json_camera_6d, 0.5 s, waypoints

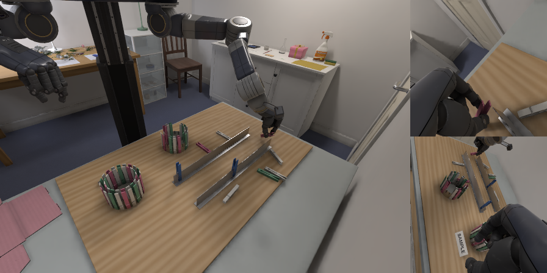R -377 -97 460, -4 79 62, 100 -1 7, 14, tips 15 26 124, 15 68 125, 7 44 74, -10 41 66, -21 39 59. L 241 -9 711, 0 78 63, -89 29 -36, 0, tips 15 -37 124, 17 -56 125, 6 -44 69, -9 -40 61, -21 -39 55. Base. Camera 473, 4 -79 -61
{"right": {"position": [-0.377, -0.097, 0.460], "rotation": [-0.065, -0.617, 0.784, 0.997, -0.010, 0.075], "gripper": 0.014, "thumb": [0.015, 0.026, 0.124], "index": [0.015, 0.068, 0.125], "middle": [0.007, 0.044, 0.074], "ring": [-0.010, 0.041, 0.066], "little": [-0.021, 0.039, 0.059]}, "left": {"position": [0.241, -0.009, 0.711], "rotation": [0.459, 0.559, -0.690, -0.889, 0.290, -0.356], "gripper": 0.000, "thumb": [0.015, -0.037, 0.124], "index": [0.017, -0.056, 0.125], "middle": [0.006, -0.044, 0.069], "ring": [-0.009, -0.040, 0.061], "little": [-0.021, -0.039, 0.055]}, "base": [0.000, 0.000, 0.000]}

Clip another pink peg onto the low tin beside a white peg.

{"right": {"position": [-0.377, -0.096, 0.460], "rotation": [-0.065, -0.617, 0.784, 0.997, -0.010, 0.074], "gripper": 0.015, "thumb": [0.015, 0.027, 0.124], "index": [0.014, 0.068, 0.125], "middle": [0.006, 0.044, 0.074], "ring": [-0.010, 0.041, 0.065], "little": [-0.021, 0.039, 0.059]}, "left": {"position": [0.235, -0.061, 0.669], "rotation": [0.459, 0.530, -0.713, -0.888, 0.287, -0.359], "gripper": 0.000, "thumb": [0.016, -0.047, 0.120], "index": [0.018, -0.046, 0.121], "middle": [0.007, -0.045, 0.063], "ring": [-0.010, -0.041, 0.056], "little": [-0.021, -0.041, 0.051]}, "base": [0.000, 0.000, 0.000]}
